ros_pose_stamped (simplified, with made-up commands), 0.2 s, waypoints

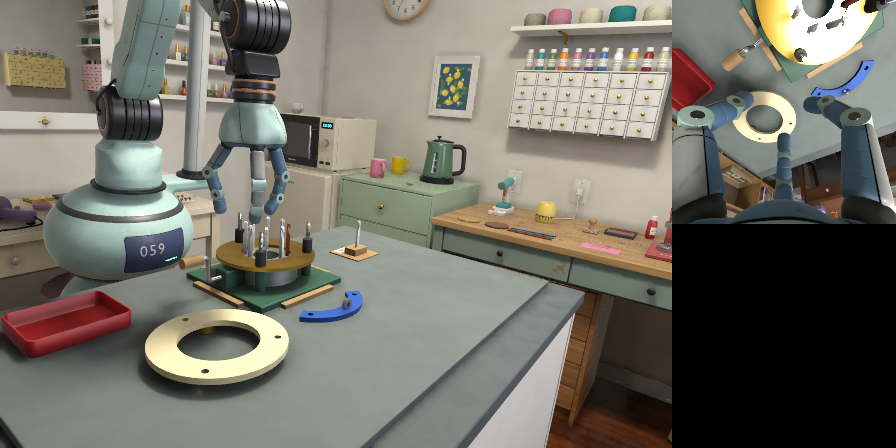R 533 -109 179, 1 0 -100, 89 46 1, 61, tips 0 -47 147, 29 17 147, -30 17 147. Base. Camera 1036 -553 334, -59 76 -25, 78 63 7
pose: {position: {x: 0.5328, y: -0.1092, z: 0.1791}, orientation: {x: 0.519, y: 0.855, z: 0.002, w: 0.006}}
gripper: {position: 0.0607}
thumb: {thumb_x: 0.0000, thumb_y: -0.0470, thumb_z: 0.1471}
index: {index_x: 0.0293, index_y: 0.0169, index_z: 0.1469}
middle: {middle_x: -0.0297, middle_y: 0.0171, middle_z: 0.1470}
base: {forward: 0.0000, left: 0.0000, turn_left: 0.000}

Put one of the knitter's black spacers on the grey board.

pose: {position: {x: 0.5193, y: -0.0884, z: 0.1756}, orientation: {x: 0.556, y: 0.831, z: 0.001, w: 0.001}}
gripper: {position: 0.0459}
thumb: {thumb_x: 0.0000, thumb_y: -0.0349, thumb_z: 0.1471}
index: {index_x: 0.0249, index_y: 0.0146, index_z: 0.1469}
middle: {middle_x: -0.0242, middle_y: 0.0136, middle_z: 0.1470}
base: {forward: -0.0001, left: 0.0000, turn_left: 0.000}
